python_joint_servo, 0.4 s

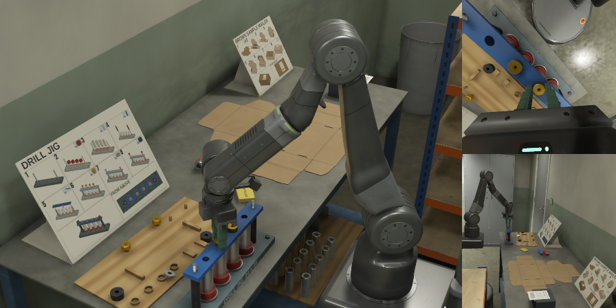R joints -30 28 106 0 47 -20, 425 137 149, 0 0 -100, -77 64 0, 25. Torso joints 490. Base. Camera -183 1198 1147, 41 -75 -53, -88 -48 0
arm.servo_j([-0.527, 0.481, 1.842, -0.001, 0.819, -0.345])
arm.gripper.move(0.025)
torso.move(0.490)
base.move(0.000, 0.000, 0.000)

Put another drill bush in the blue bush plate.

arm.servo_j([-0.527, 0.483, 1.842, -0.002, 0.818, -0.345])
arm.gripper.move(0.040)
